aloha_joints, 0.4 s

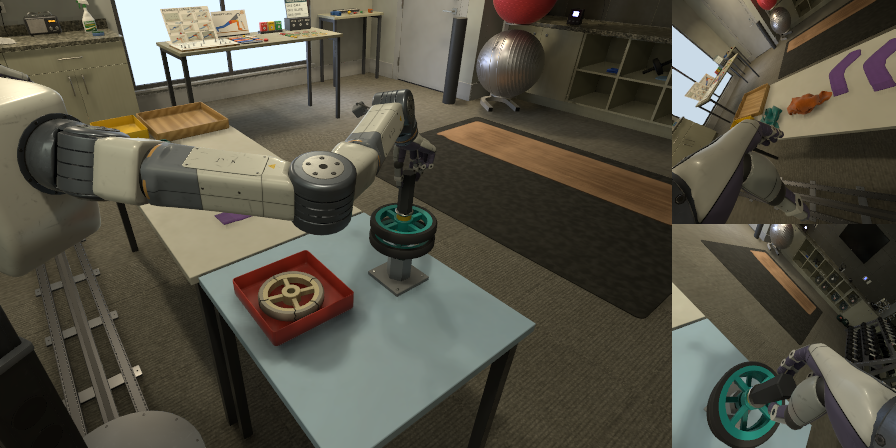R joints 68 75 -60 79 70 -63 22, 590 -574 306, -2 0 -100, 95 -30 -2, 42, tips 15 18 124, 24 75 126, 6 76 126, -10 40 66, -21 39 59. L joints -17 70 51 120 77 -92 14, 404 477 397, 0 0 -100, -100 0 0, 96, tips 15 12 123, 21 -106 124, 4 -106 125, -13 -107 122, -28 -104 102. Torso joints 739. Base. Camera -328 -791 765, 77 34 -54, 40 -92 0
[-0.291, 1.214, 0.889, 2.098, 1.353, -1.608, 0.239, 1.00, 0.015, 0.012, 0.123, 0.021, -0.106, 0.124, 0.004, -0.106, 0.125, -0.013, -0.107, 0.122, -0.028, -0.104, 0.102, 1.179, 1.309, -1.053, 1.378, 1.220, -1.096, 0.383, 0.44, 0.015, 0.018, 0.124, 0.024, 0.075, 0.126, 0.006, 0.076, 0.126, -0.010, 0.040, 0.066, -0.021, 0.039, 0.059, 0.739, 0.000, 0.000, 0.000]

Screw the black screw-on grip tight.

[-0.293, 1.213, 0.887, 2.098, 1.350, -1.605, 0.238, 1.00, 0.015, 0.012, 0.123, 0.021, -0.106, 0.124, 0.004, -0.106, 0.125, -0.013, -0.107, 0.122, -0.028, -0.104, 0.102, 1.203, 1.215, -0.986, 1.027, 1.751, -1.202, -0.715, 0.41, 0.015, 0.020, 0.124, 0.024, 0.072, 0.126, 0.006, 0.073, 0.126, -0.010, 0.040, 0.066, -0.022, 0.039, 0.059, 0.740, 0.000, 0.000, 0.000]
